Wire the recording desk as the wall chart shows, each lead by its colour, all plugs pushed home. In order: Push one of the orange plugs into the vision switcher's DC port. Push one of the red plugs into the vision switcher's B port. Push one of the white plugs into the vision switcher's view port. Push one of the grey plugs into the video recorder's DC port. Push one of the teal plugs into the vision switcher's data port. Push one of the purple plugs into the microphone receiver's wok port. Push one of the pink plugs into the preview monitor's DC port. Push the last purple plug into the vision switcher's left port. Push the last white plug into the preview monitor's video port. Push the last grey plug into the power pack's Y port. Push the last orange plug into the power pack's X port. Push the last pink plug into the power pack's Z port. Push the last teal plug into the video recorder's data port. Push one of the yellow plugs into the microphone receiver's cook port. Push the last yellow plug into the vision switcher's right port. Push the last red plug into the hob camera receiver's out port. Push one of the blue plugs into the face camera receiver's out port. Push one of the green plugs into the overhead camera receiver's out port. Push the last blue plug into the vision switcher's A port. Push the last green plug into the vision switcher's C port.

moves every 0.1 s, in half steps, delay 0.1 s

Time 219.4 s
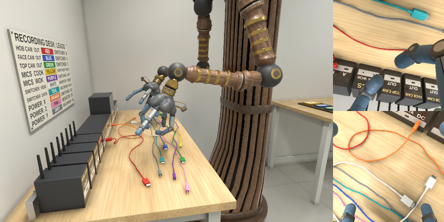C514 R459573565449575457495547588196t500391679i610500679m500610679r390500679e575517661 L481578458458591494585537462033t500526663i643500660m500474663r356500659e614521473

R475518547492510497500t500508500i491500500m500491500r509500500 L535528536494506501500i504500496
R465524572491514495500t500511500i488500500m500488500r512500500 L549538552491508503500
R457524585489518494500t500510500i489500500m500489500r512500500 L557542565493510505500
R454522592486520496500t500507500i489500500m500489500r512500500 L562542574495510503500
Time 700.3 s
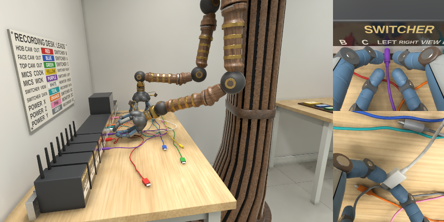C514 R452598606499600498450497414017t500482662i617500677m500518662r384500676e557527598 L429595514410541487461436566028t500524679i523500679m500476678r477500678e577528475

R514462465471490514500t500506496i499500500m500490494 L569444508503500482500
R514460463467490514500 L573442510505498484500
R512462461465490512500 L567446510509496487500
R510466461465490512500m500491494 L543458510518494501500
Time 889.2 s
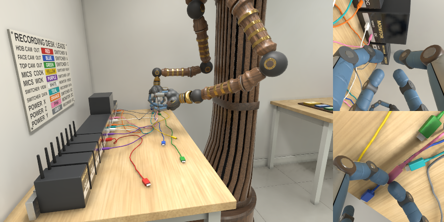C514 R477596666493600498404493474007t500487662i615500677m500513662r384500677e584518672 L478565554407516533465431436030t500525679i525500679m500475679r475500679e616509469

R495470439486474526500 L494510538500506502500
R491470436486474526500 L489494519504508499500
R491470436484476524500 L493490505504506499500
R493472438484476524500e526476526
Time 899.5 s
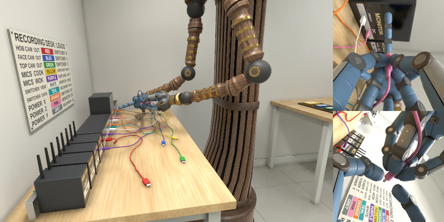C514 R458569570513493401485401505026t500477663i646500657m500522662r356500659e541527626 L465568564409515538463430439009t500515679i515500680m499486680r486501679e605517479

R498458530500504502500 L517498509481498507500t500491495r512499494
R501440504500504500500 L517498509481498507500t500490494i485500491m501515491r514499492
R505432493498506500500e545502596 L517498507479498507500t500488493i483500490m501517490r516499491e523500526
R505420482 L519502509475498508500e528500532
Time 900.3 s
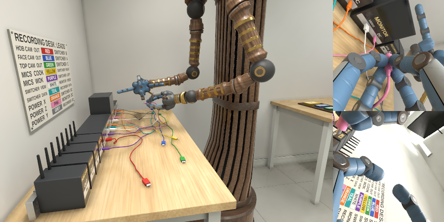C514 R457542568507495400486401505026t500477663i646500658m500523662r355500659e554527652 L471569567406517528473410465008t500515679i515500679m500487679r486500679e615517490

R501400450496506499500 L495508509470484500500e503508551
R501400450498506500500 L478512511471480494500e484516556
R501400450498506502500 L465518515473478490500t500491495i486500492m500514492r512499493e468520564
R502416458 L455522518473480488500i488500493m500513493r511499494
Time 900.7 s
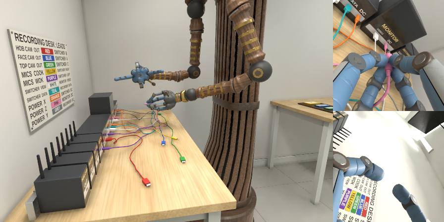C514 R457520557503494400486401506026t500477663i646500658m500523662r355500659e555526654 L470571569403523512476404485008t500515679i515500679m500487679r486501679e616519501

R502438470498504500500 L449524519471482488500
R502466484 L449524519470486487500
R503486494 L450520521470488487500
L451518519468490485500
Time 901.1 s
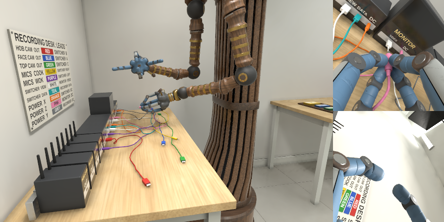C514 R457506551500494400486401506026t500477663i646500658m500523663r355500659e555526652 L457577573405532492468405504009t500515679i515500679m500486680r486500679e598525515

L453514519468494485500
L457510518468496485500
L459508516470496485500
L459506514470496485500
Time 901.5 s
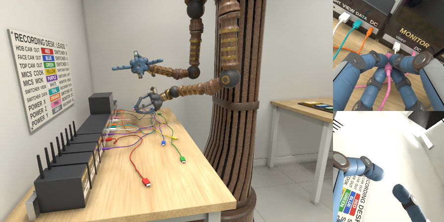C514 R457506551500493400486401507026t500477663i646500658m500523663r355500659e555526652 L448580576409536480459412523009t500515679i515500679m500486680r486500679e583527519

L461504515468498483500
L463502515468500483500
L463500515470500483500
L472498510476500484500
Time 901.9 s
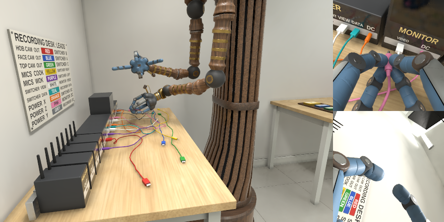C514 R457506551500493400486401507026t500477663i646500658m500523662r355500659e555526653 L439582579414540469450425542009t500515679i515500679m500486680r486500679e565527524

L481496507484500487500
L492496503491500493500i487500493
hold
L502498498
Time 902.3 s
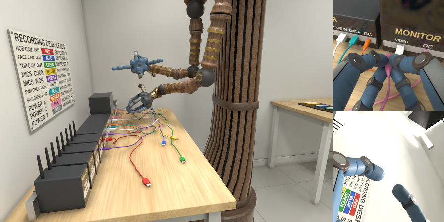C514 R457506551500493400486401507026t500477663i646500658m500523663r355500659e555526653 L434582581417542463444436553009t500515679i515500679m500486680r486500679e555526527

hold
hold
hold
L500498498
R503500496 L501498496
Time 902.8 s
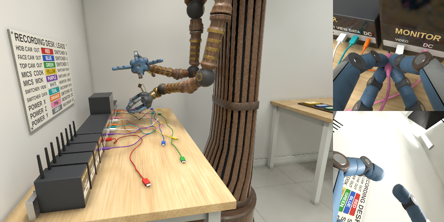C514 R457506551500493400486401507026t500477663i646500658m500523663r355500659e555526653 L434582581417542463444436552009t500515679i515500679m500486680r486500679e555526527

hold
R505498497
R505498497
hold
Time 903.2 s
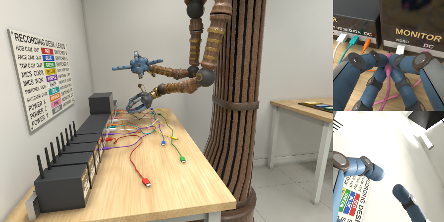C514 R457506550500493400486401507026t500477663i646500658m500523663r355500659e555526653 L434582580417542463444436552009t500515679i515500679m500486680r486500679e555526527

B500499499
B501492493
B502480482
B503467472
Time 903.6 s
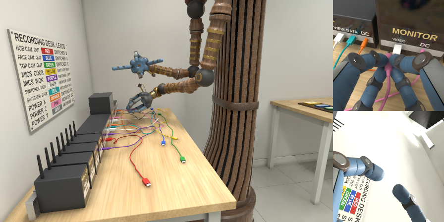C514 R456506553499493400486401507026t500477663i646500658m500523663r355500659e555526654 L434582584417543465445436553009t500515679i515500679m500486680r486500679e554526529

B504457464
B504450457
B504447453
B503448454
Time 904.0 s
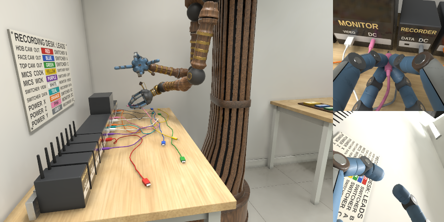C514 R450506589487493401487401509026t500477663i646500658m500523663r355500659e560526674 L431582622413543474451436559009t500515679i515500679m500486680r486500679e545526549

B503451457
B503457462
Li486500492m500514492r512500493 B503467470
Lt500490494i485500491m500516491r514500492 B502478480
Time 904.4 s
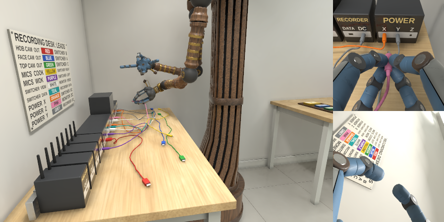C514 R449506626475493403488401510026t500477663i646500658m500523663r355500659e568526698 L435582660411542485459436565009t500515679i515500679m500486680r486500679e538526575

Lt500492495i487500493m500513493r511500494
Lt500491496m500514493r512499494
Lt500492496m500513493r511499494
hold
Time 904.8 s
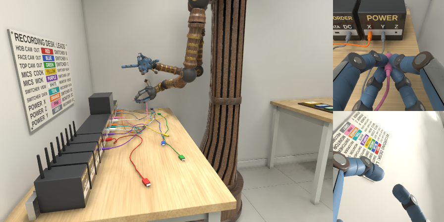C514 R449506632473493404488401510026t500477663i646500658m500523663r355500659e571526703 L435582667410542487460436566009t500515679i515500679m500486680r486500679e537526582

hold
hold
hold
hold
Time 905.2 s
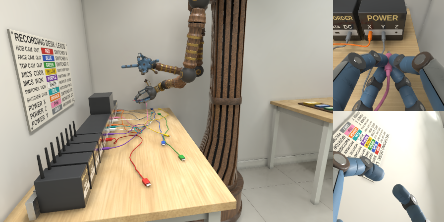C514 R449506632473493404488401511026t500477663i646500658m500523663r355500659e571526703 L435582667410542487460436566009t500515679i515500679m500486680r486500679e536526583

hold
hold
hold
hold
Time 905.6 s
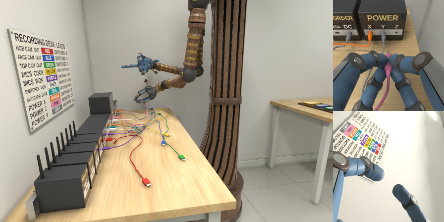C514 R449506632473493404488401510026t500477663i646500658m500523663r355500659e571526703 L435582667410542487460436566009t500515679i515500679m500486680r486500679e537526583

L482506502
L458514506
L439520508
L429524510
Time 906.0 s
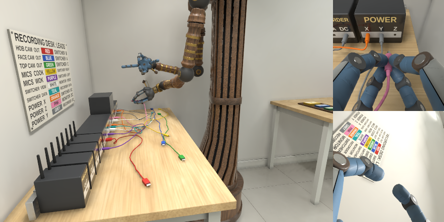C514 R449506632473493404488401510026t500477663i646500658m500523663r355500659e571526703 L429584668410542487461436566009t500515679i515500679m500486680r486500679e533525585

L424526508t500491495i486500492m500515492r513500493
L428528508t500489494i484500491m500516491r514500492
L440530504i483500491m500518490r516500491
L453530498
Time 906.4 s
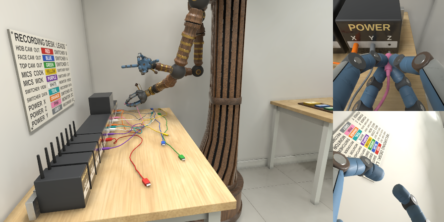C514 R449506632473493404488401511026t500477663i646500658m500523663r355500659e571526703 L411592670410542487461436566009t500515679i515500679m500486680r486501679e518519595

L469522494i483500490
L481514494i485500491m500516491r514499492
L492506497i483500490m500517490r515499491
hold
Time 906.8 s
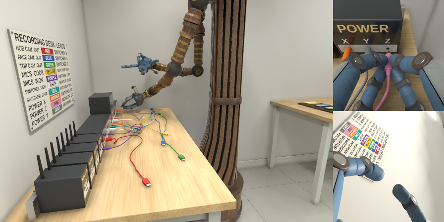C514 R449506632473493404488401510026t500477663i646500658m500523663r355500659e571526703 L406596670410542487460436566009t500515679i514500680m500487680r486501679e514516598

L502498498
hold
hold
L494504497500498502500
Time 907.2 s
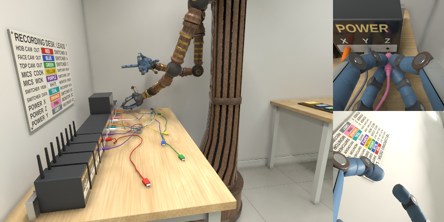C514 R449506632473493404488401511026t500477663i646500658m500523663r355500659e571526703 L406596670410542487460436566008t500515679i514500680m500487680r486501679e514516598

L487508496499496504500
L485510496499496504500
L487508496501496504500
L491502495
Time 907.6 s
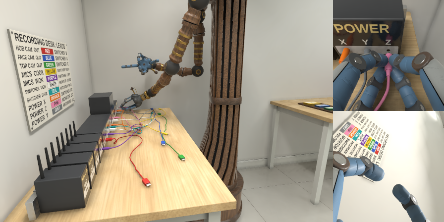C514 R449506632473493404488401511026t500477663i646500658m500523663r355500659e571526703 L403598669409540485461435566008t500515679i514500680m500487680r486501679e511514603

hold
hold
hold
L502498498
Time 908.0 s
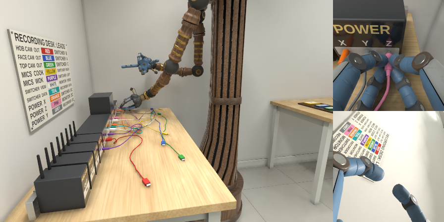C514 R449506632473493404488401510026t500477663i646500658m500523663r355500659e571526703 L402598669409539484461435565008t500515679i514500680m500487680r486501679e509513605

hold
L502498500
hold
hold
L502496498
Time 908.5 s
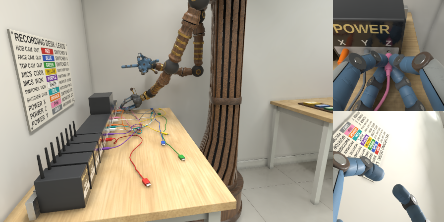C514 R449506632473493404488401511026t500477663i646500658m500523663r355500659e571526703 L402598669409539484461435565008t500515679i514500680m500487680r486501679e509512605

hold
hold
L502500498500500502500
L499502496499500504500
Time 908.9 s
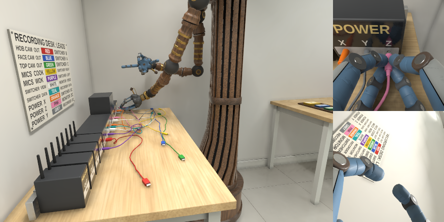C514 R449506632473493404488401511026t500477663i646500658m500523663r355500659e571526703 L402598669409539484461435565008t500515679i514500680m500487680r486501679e509512605

L496504497
L494504497
L497502496
L497498496
